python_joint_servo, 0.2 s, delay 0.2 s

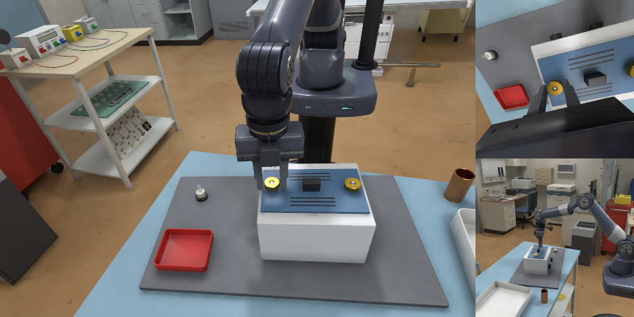R joints 8 52 55 0 73 162, 637 -80 956, 0 0 -100, -18 98 0, 33. Torso joints 507. Base. Camera 1026 -7 1345, -73 -25 -63, -23 97 -12
arm.servo_j([0.138, 0.915, 0.955, -0.002, 1.275, 2.823])
arm.gripper.move(0.033)
torso.move(0.507)
base.move(0.000, 0.000, 0.000)

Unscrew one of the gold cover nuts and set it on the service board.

arm.servo_j([0.138, 0.910, 0.963, 0.000, 1.265, 2.445])
arm.gripper.move(0.023)
